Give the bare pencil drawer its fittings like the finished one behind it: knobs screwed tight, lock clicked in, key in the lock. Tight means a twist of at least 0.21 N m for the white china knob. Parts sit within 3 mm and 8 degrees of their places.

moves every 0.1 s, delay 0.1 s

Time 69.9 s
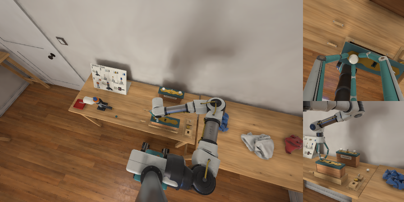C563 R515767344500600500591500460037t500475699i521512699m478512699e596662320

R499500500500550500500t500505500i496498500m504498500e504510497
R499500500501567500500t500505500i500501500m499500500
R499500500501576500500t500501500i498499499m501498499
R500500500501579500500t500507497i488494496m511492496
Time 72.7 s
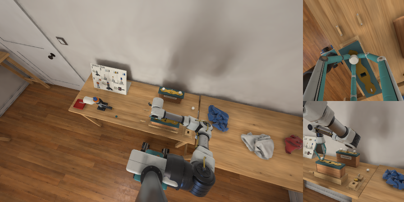C563 R515767344500600500597500526027t500482698i518509699m482511699e594711301

R500498499500505499500
hold
hold
Rm528487489
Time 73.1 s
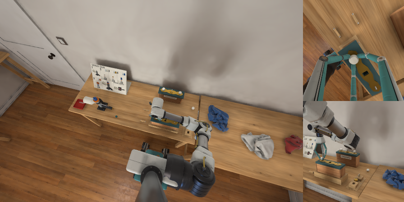C563 R515767344501600500598499518027t500482698i517509699m482511699e593712300

R499499499500500500500
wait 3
R500498499500498500500t500514495i475491491m524489491
R500498498500492500500t500506498i489497497m510495497
R500498498500472500500t500499500i501500500m499500500
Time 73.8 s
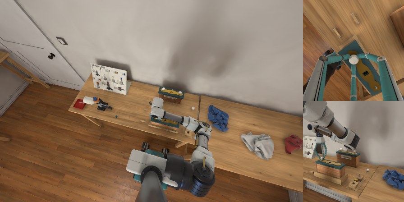C563 R515767344501600500598500518027t500481698i518509699m482511699e593712300

R500498498500449500500i501501500m499501500
R500498497500432500500t500499500i501501500m499502500
R500499498500423500500t500499500i501501500m499502500e514469515
R500499498500420500500t500498500i503501500m497502500
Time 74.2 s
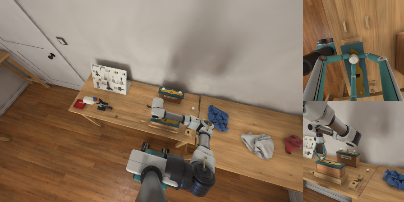C563 R515767344501600500577499564032t500479699i520512700m480512699e595708303

R500499498499420500500t500497500m498501500
R500499499499420500500t500498500m499501500
R500499499499419500500e508470512
R500499500500419500500t500499500m499500500
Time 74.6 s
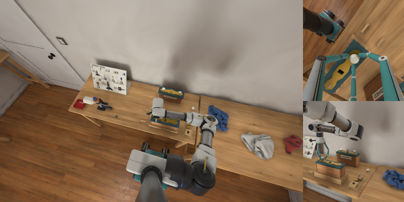C563 R515767343500600500501500600037t500476699i522512700m478513699e599698307

R500499500500419500500t500498501i501501500
R499499500500419500500
R499499500500419499500e503472511
R499499500500419499500
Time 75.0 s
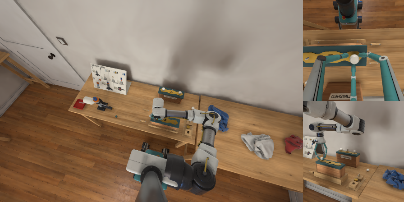C563 R516767344500600500431500573040t500474699i523513700m477513699e600690310

R499499500499419499500
R499499500499419500500
R499499500499419500500
R498499500500420500500e499474508
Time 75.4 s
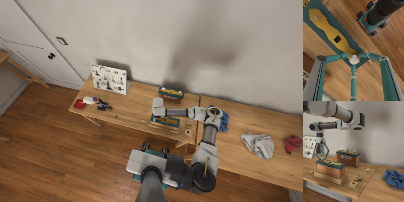C563 R516767344501600500400501494040t500474700i523513700m477513699e600682314

R498499500500420500500
R498499500500419499500
R498499500500419499500
R498499500500419500500
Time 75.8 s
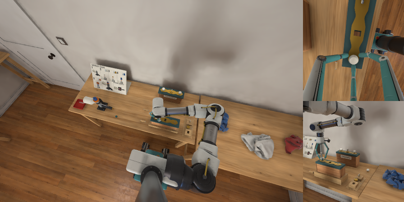C563 R515767344500600500449500414040t500474700i523513700m477513699e600674316

R498499499499419500500
R498499499499419500500
R498499499500419500500
R498499499500419500500
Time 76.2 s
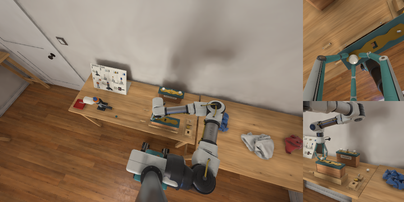C563 R515767344500600500533500406040t500474700i523513700m477513699e598668318

R498499498500423500500e494481505
R498499498500443500500
hold
hold
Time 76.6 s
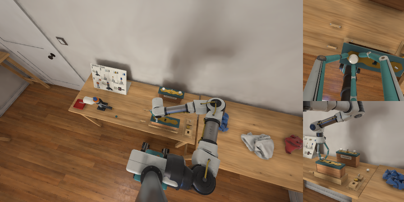C563 R515767344500600500589500454040t500474700i523513700m477513699e597662320

hold
hold
hold
R499499500500501500500t500503500i497499500m502499500
R499499500500507500500t500505500i495497500m504498500
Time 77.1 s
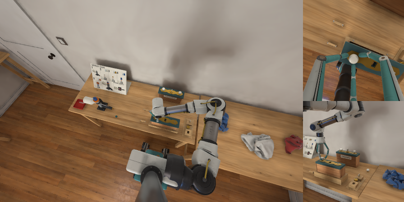C563 R515767344500600500592500460040t500474700i523513700m477513699e597661320

R499499500500527500500t500505500
R499500500500550500500t500505500i496497500m504498500
R499500500500567500500t500501500i499500500m504498500
R500500500500576500500t500502499i498500499m501499499e505517495
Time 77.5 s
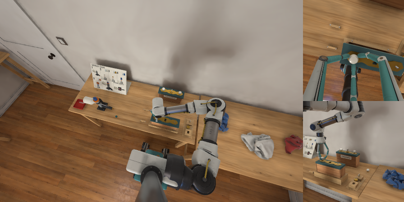C563 R515767344500600500585500448032t500479700i520511700m481511699e597663320

R500500500500579499500t500509497i488495496m510492496
R500499500500580499500t500516495i481490493m517487493
R500499500500581499500i481490493m518487493
R500499500501581500500
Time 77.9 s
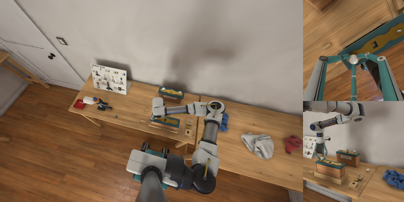C563 R515767344500600500511500401028t500481699i518510699m482512699e598669318

R500499499501581500500
R500499499501581500500m518487493
R500499499500581500500e505520492
R500499499500581500500
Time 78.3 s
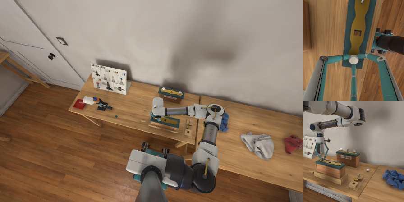C563 R515768344500600500431500427028t500481699i517510699m482512699e600676316

R500499499500581500500
R500499499500581500500t500515495i479489492m520485492
R499499499500581500500t500517494i476487491m523483490
R499499499500581499500t500519493i474486489m525481489
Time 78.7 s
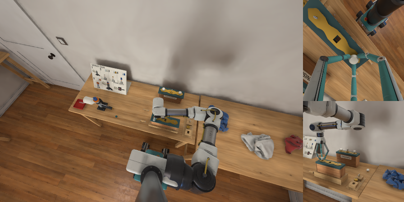C563 R515767344500600500400500506027t500482699i517510699m482512699e601683313

R499499499500581499500e499523491
R499499499500581499500
R499499499501581500500
R499499499501581500500
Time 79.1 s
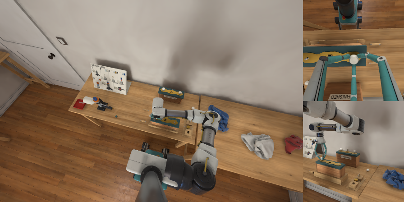C563 R515767344500600500440501580027t500482698i518510699m483512699e600691310

R499498499501581500500
R499499499500581500500e493526488
R499499499500581500500
R499499499500581500500i473488489m523482489
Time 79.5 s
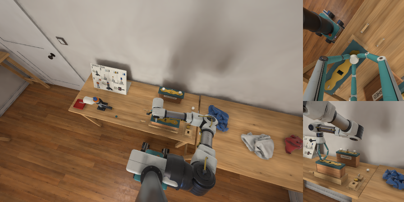C563 R515767344500600500523500597027t500481699i518509699m483511699e598700306

R499499499500581500500
R499498500500577500500e488528486
R499498499500556499500
R499498499500533499500
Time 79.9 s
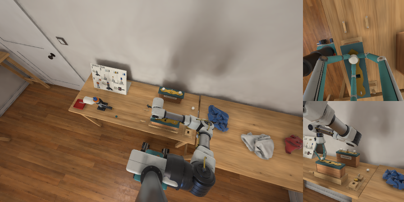C563 R515768344500600500584500555027t500481699i518509699m483511699e595709302

hold
hold
hold
hold
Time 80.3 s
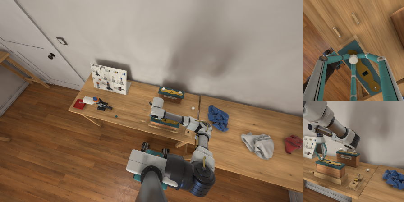C563 R515767344501600500598499519027t500481699i517509699m483510699e594712301

R499498499500498500500t500515495i480491493m518487492
R499498499500492500500t500505499i493497498m506496498
R499498498500472500500t500499500i501500500m499500500
R498498498500450500500t500499500i501501500m499501500
